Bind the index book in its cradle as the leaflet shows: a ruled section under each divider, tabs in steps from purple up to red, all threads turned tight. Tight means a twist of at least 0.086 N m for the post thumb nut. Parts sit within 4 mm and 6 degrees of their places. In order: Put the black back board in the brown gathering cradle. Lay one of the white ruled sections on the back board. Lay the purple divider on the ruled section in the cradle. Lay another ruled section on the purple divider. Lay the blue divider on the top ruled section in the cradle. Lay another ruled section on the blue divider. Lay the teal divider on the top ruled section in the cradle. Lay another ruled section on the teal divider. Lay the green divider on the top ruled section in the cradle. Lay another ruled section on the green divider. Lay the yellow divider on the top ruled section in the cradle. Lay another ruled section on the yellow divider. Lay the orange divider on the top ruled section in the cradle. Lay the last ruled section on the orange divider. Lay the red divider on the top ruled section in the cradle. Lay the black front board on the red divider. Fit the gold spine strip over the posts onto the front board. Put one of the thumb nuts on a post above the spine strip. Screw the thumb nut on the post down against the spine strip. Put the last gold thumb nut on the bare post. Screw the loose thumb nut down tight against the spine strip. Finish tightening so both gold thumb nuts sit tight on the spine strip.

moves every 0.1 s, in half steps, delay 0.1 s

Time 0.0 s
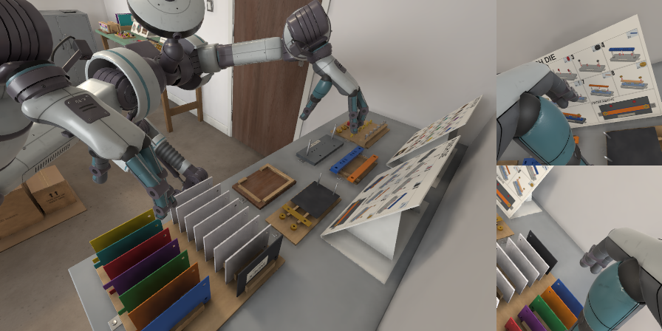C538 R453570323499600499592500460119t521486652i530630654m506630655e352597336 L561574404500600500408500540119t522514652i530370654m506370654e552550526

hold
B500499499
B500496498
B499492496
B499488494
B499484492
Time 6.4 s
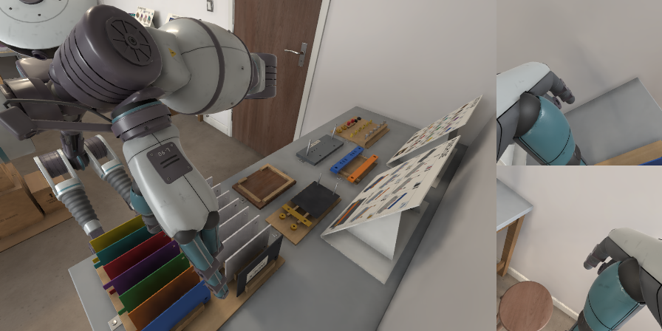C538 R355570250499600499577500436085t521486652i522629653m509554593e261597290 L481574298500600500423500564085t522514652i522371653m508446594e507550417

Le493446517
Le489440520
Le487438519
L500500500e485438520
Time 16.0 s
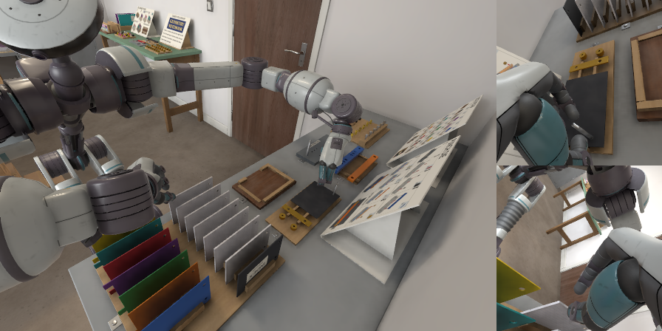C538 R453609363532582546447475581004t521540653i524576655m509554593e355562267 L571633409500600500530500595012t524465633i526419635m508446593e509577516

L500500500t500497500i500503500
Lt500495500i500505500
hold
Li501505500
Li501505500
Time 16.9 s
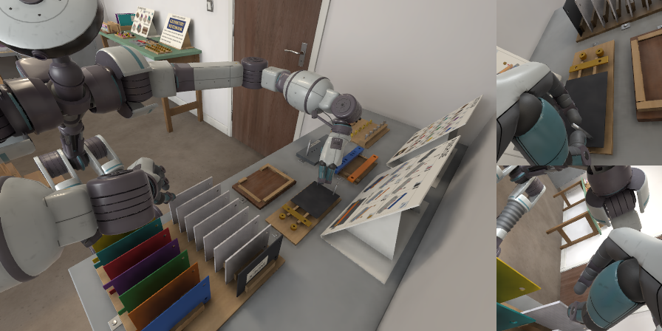C538 R453609363532582546447475581004t521540653i524576655m509554593e355562267 L571633409500600500530500595000t524457634i527430635m508446592e509577516

Lt500496500i501505500
Lt500496500
Lt500499499i500502499
Lt501497497i501504497m501500497
Lt501494496i501506496m501500496
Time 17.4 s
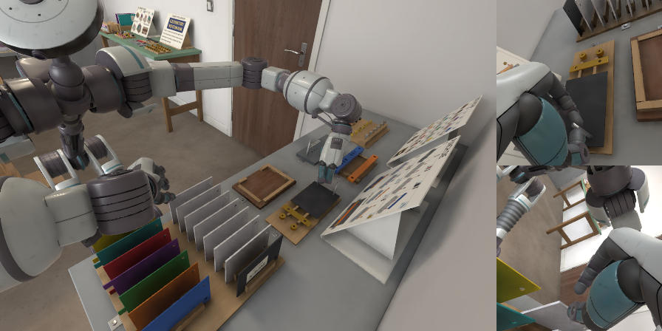C538 R453609363532582546447475581004t521540653i524576655m509554593e355562267 L571633409500600500530500595000t524455634i527433636m508446592e509577516

hold
Lt501493497i501506497m500500496
Lm500500496
Lm500500496
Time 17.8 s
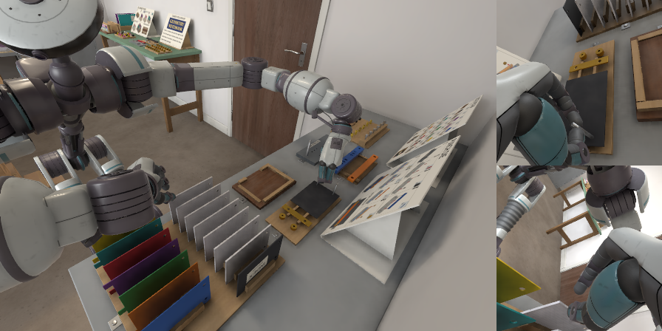C538 R453609363532582546447475581004t521540653i524576655m509554593e355562267 L571633409500600500530500595000t524454632i528434635m509446587e509577516

Lm500500496
L500496500
L500490500497500500500t501496499i501504499m500500496
L500482503493500500500t500498499i500502499
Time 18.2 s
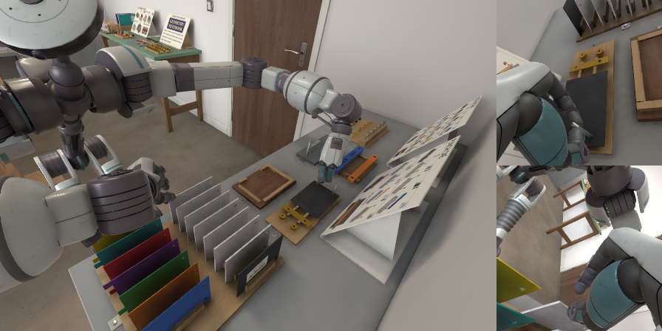C538 R453609363532582546447475581004t521540653i524576655m509554593e355562267 L571633409500600499530500595000t524454632i528434635m509446583e509577516

L496472505490502500500m500499498
L489468508490502500500i500503498
L475470513490500500500
L457476518490500500500
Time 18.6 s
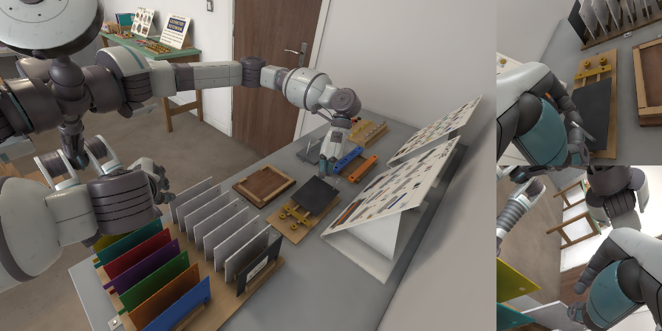C538 R453609363532582547447475581004t521540653i524576655m509554593e355562267 L570627410501600493531507595000t524455633i527433636m509445580e506577521

L442484526493502500500
L433490530494502502500t501496499i501504498
L429496531t501495499i501505498m500500499
L426502530498500501500t501495498i501506497
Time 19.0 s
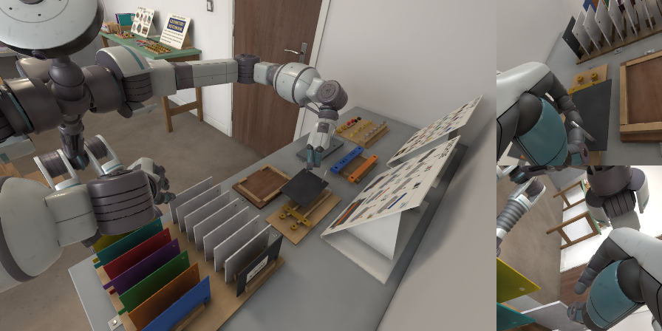C538 R453609363532582547447475581004t521540653i524576655m509554593e355562267 L557624415501599488531511594000t524455633i528433636m509445580e499577534

L423504530t501494497
L424506531i501507496m500499499
L429508531t501493497
L438508527i502508495
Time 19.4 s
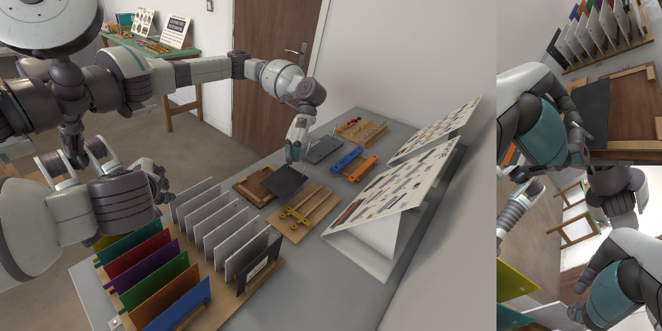C538 R453609363532582547447475581004t521540653i524576655m509554593e355562267 L540625422501599488531511594000t524454633i528433636m509444579e489577546

L449510521
L462510515
L477508509
L489506505
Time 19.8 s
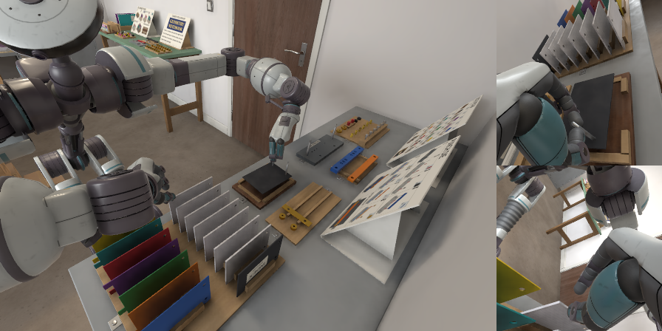C538 R453609363532582547447475581004t521540653i524576655m509554593e355562267 L531626426501599487531512594000t524454633i528434635m509444579e484576551

hold
hold
hold
L500502500498496501500
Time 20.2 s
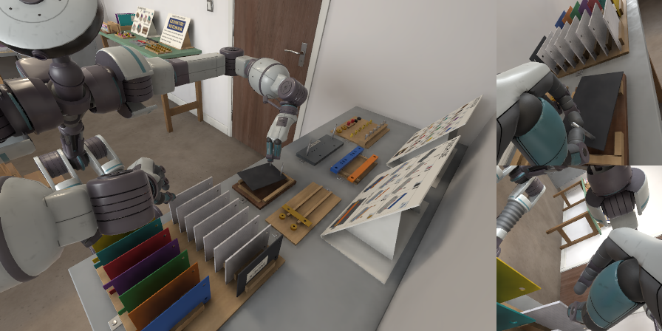C538 R453609363532582546447475581004t521540653i524576655m509554593e355562267 L529627426501599487531512594000t524454633i529434635m509444579e483576552

L500504500497490500500
L498506501498486497500
L498508501498482497500
L500510503498480497500
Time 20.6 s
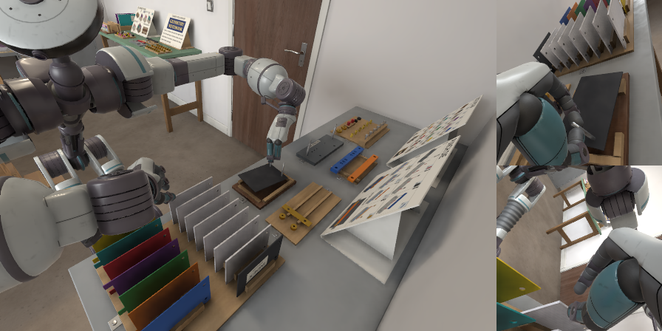C538 R453609363532582546447475581004t521540653i524576655m509554593e355562267 L529628426503599486524513596000t524454633i529434635m509444579e480576555

L501510502496482498500
L498510501496488498500
L498512501499492498500
L500512500
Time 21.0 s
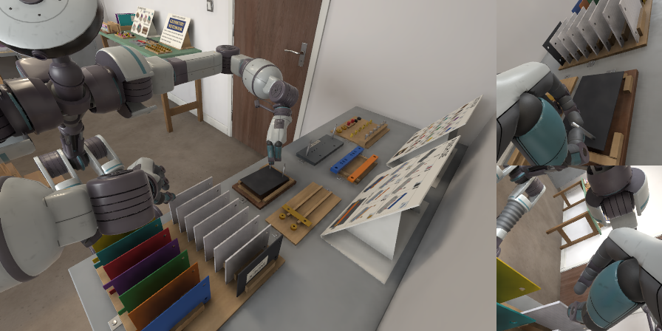C538 R453609363532582547447475581004t521540653i524576655m509554593e355562267 L529631427506599485512514598000t524454633i529434635m509444579e478575557

L500510500
L500506503
L499504506
L500502507t503492497i501507497
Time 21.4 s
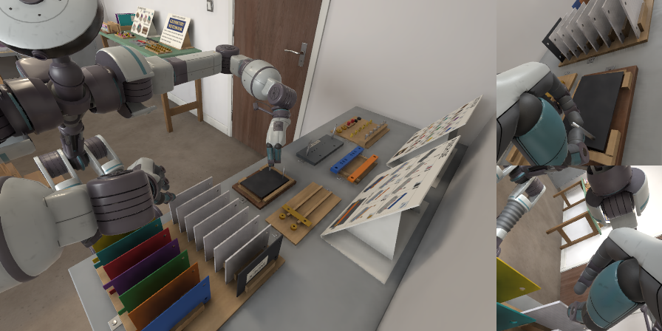C538 R453609363532582546447475581004t521540653i524576655m509554593e355562267 L529633427506599485512514598000t524454633i529434635m509444579e477575558

L501502504
L501504502503500500500
L500506497507500503500
L501506494507500503500
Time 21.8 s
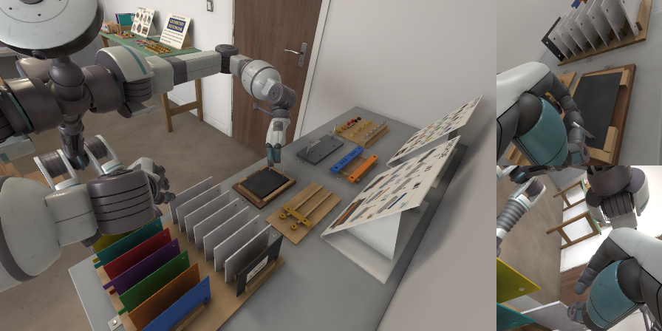C538 R453609363532582546447475581004t521540653i524576655m509554593e355562267 L530633428506599486512513598000t524454633i529434636m509444579e477575558

L502506496507500503500
hold
L500500500
hold
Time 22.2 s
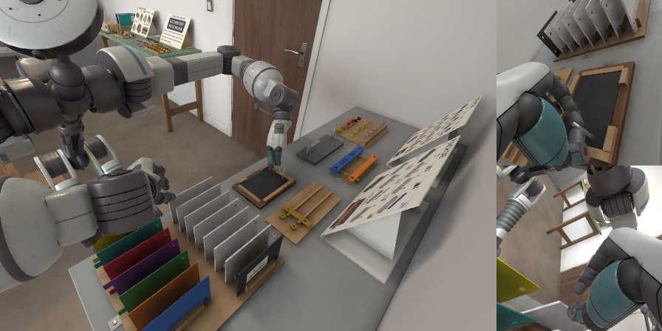C538 R453609363532582546447475581004t521540653i524576655m509554593e355562267 L530635427504599491511509599000t524454633i529434636m509444579e479576556

hold
Lt501496498i500504498
Lt500500501i500501500
Lt500501500i500499500
hold
Lt500501499i500499499
Lt500501500i500499500
Lt501505500i500495500m500500501
Lt500509500i498488500m500501506
Lt500511500i498487499m500500507
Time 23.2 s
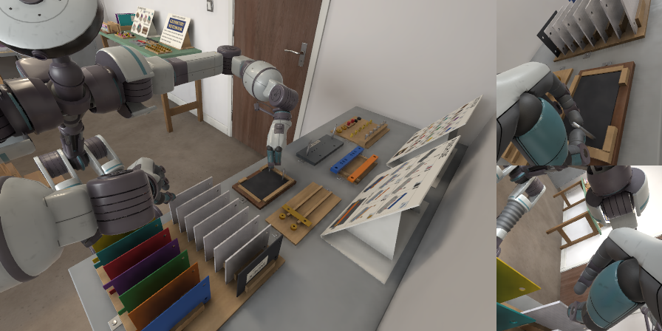C538 R453609363532582546447475581004t521540653i524576655m509554593e355562267 L530635427504599490511509599001t525458633i529430636m509444579e479576556

Lt500507500m500500507
Lt500502500i499497500m499500507
Lt500499500m499501506
R500502500 Lm500501505
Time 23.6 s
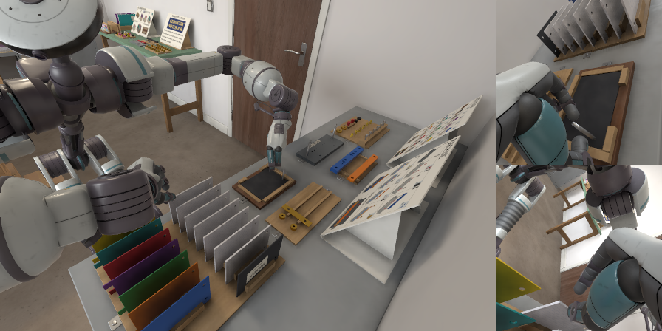C538 R453609363532582546447475581004t521540653i524576655m509554593e355562267 L530635427504599490511509599014t524466633i526419635m508445589e479576556

R502506503499498498500 Lt500499500m500501503
R505512507 L500494500
R506518508 L500488500
R505524507 L502476499
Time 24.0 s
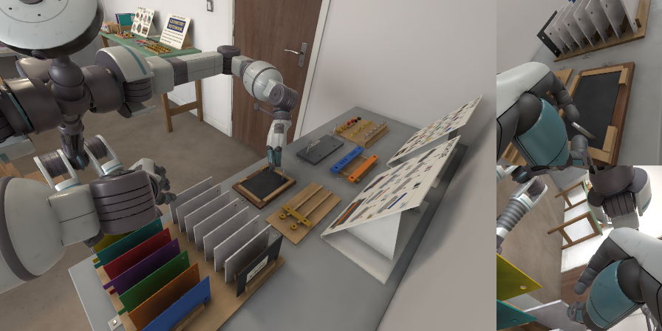C538 R454611364533582546446476581004t521540653i524576655m509554593e357563267 L530634427504599490511509599012t524465633i526419635m508446593e479576556

R503528505 L506460498
R502528503t500504500i500496500 L518448497502502499500
R503528500t500505500i500495500 L533444494503506500500
R502524499t500505500i500494500 L549442490504508502500
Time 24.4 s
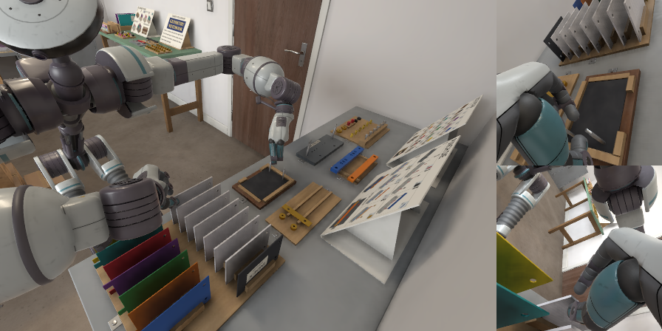C538 R454616365532582546446476581003t521541653i524575655m509554593e358565267 L531626427505599491512509599012t524465633i526419635m508446593e480576555

R502520499t500505500i501494500 L560442487507510503500
R500512500t500504500i501494500 L566446485507512503500e557492442
Rt500504500i501495500 L573452485507512503500e557488435
Rt501503499i501495498 L576458486508512501500e554486435
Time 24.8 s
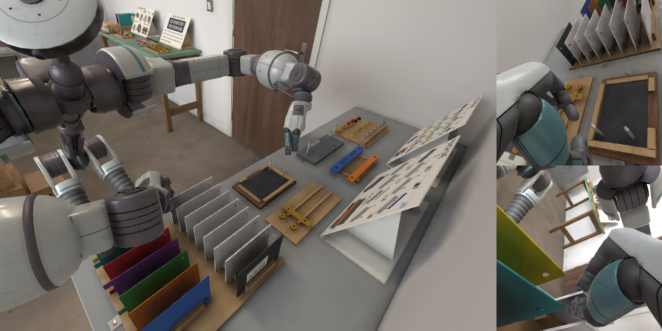C538 R455620365532582546446476581000t521547653i524569656m509554593e358567267 L543614425502600494519506598012t524465633i526419635m508446593e490575545

Rt502511496i502488495m500500497 L573466485508512501500
Rt502518493i503481492m500499496 L563470485507510500500
Rt503521492i504479491 L545480490506508501500
Rm500500496 L525490494
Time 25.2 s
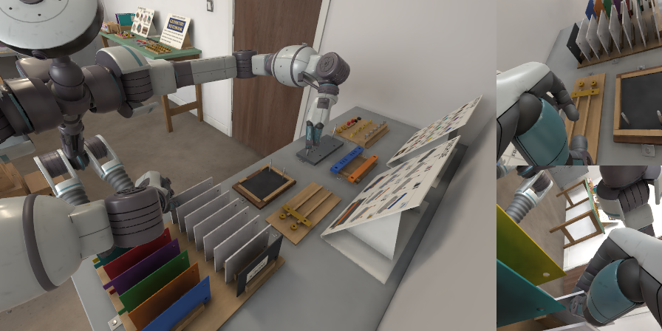C538 R455620365533582546446476581000t521548653i525567655m509554590e358567267 L559606422500600498528502596012t524465633i526419635m508446593e501573531

Ri502479491m500500496
Rm500500496 L503500500502500499500
Ri494480491m500500496
hold
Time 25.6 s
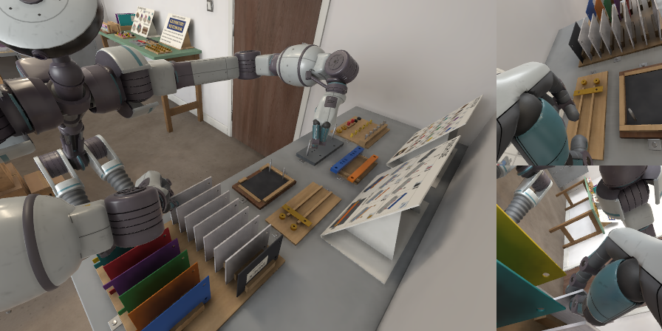C538 R454620365533582546446476581000t522549652i534565655m509554585e358567267 L562604421500600500530500595012t524465633i526419635m508446593e503572527

R500494500t505519493m500500496
R500486500e501486502
R500470500t509519493i501480491m500501497
R500452500
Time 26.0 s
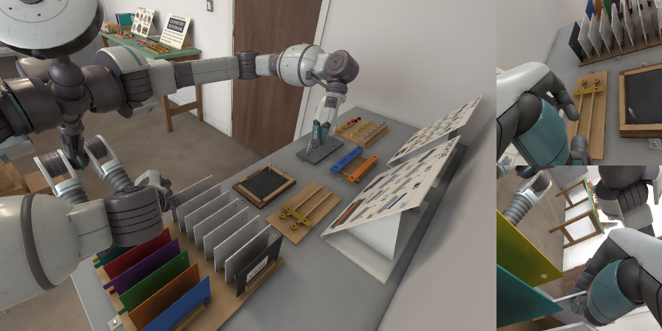C538 R454618365532582546446476581000t519550652i528566655m509554581e358565267 L562604421500600500530500595012t524465633i526419635m508446593e503573527

R500432500
R500416500t509519493m500501499
R502414503499498498500e501456504
R507420507495498496500e507452510
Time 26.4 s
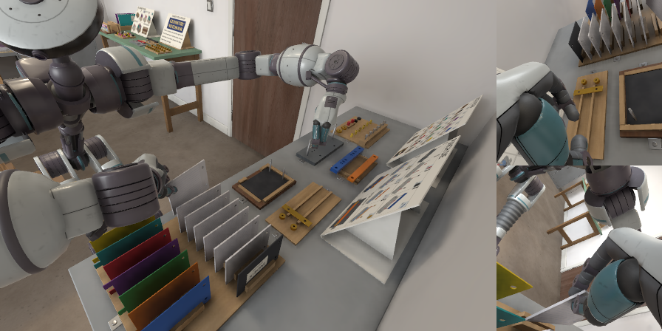C538 R454605365533583546446476581000t519550652i530565655m509555579e357560268 L562604421500600500530500595012t524465633i526419635m508446593e503573527

R512440514490498493500t511519492e514452512
R521468522484498487500
R528488529477498482500
R532504531475498478500
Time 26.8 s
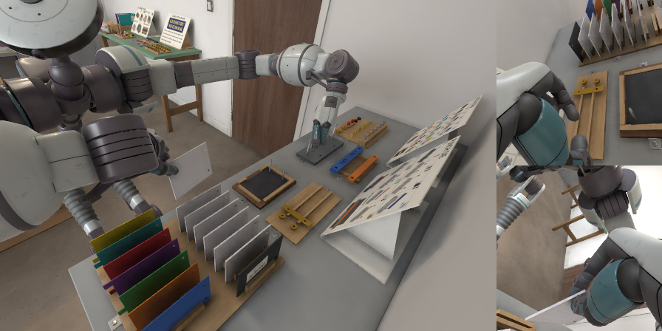C538 R458592368538584538443489582000t519550652i530565655m509556579e362547271 L562604421500600500530500595012t524465633i526419635m508446593e503572527

R533506533473496475500t512519493i499480491
R532508531471496476500
R532508531472498478500
R533508533472498478500t514520493i501481492e533436536
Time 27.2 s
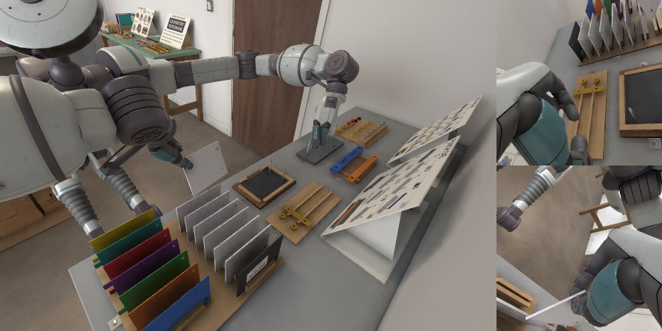C538 R466593375552583522441515579000t519549652i528565655m509556579e370537277 L562604421500600500530500595012t524465633i526419635m508446593e503572527

R533508533471496476500e534440537
R530508532471496476500e539462534
R532510531471498476500i495479489e544476530
R534510530471498476500e546480531
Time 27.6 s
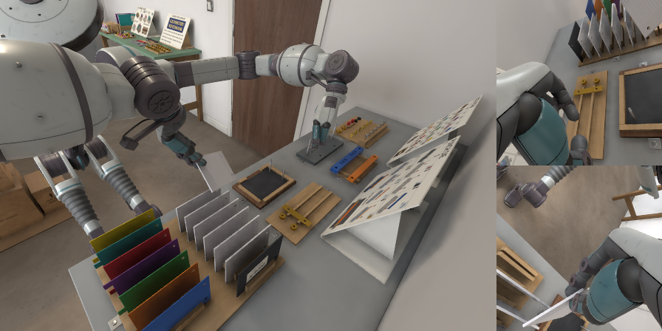C538 R474595381565576507444541572000t523551652i536564655m509556579e379527285 L562604421500600500530500595012t524465633i526419635m508446593e503573527

R533510533471496476500e547480533
R533510533471496476500t513519492i500480491e551486535
R532512531471498476500i502481492e553490536
R532518531473498475500e557496538
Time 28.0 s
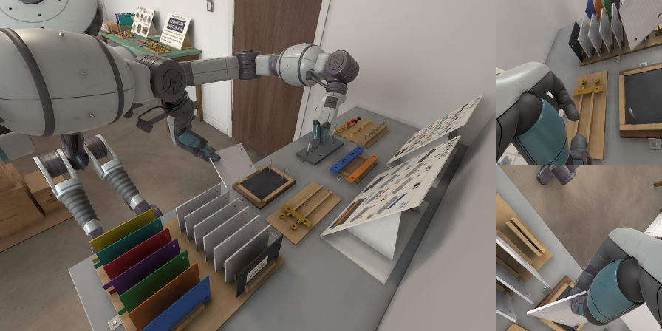C538 R482597388577564494451564559000t519549652i526565654m509556579e390524292 L562604421500600500530500595012t524465633i526419635m508446593e503573527

R532524529471496476500e560502541
R532530529472496478500i499479490e565514540
R531538530472498478500e570528541
R530540528471498476500e572534542
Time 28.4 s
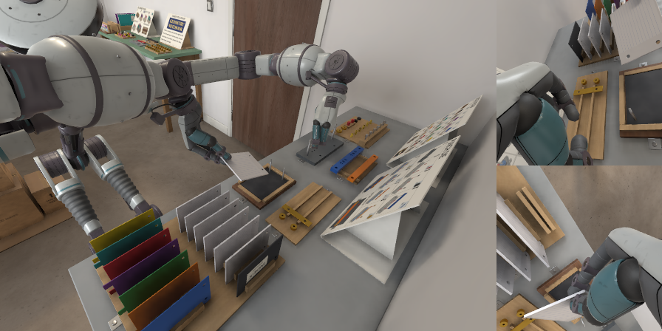C538 R489602394586548484462582543000t520550652i528565655m509556579e404527301 L562604421500600500530500595012t524465633i526419635m508446593e503572527

R530540528471496476500i502482493e568528548
R530538528473498475500
R528536526476498480500
R525534524481498484500
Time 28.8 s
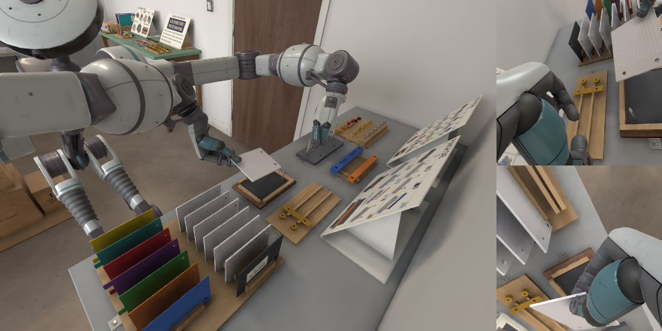C538 R497609400593528478477594524000t522548653i525566655m509556579e418531312 L562604421500600500530500595012t524465633i526419635m508446593e503572527

R517530517488498489500
R512522511
R508512504
hold
